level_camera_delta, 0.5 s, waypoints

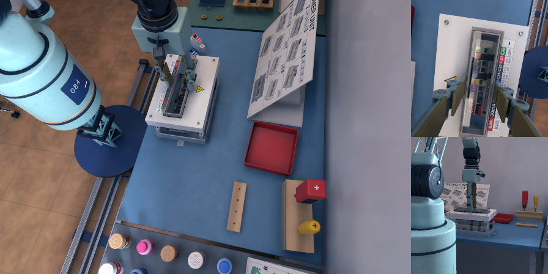R -145 624 480, 0 100 0, -98 0 20, 57. Camera 794, -9 91 41, 100 10 0

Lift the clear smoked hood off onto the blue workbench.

R463499326500500500491
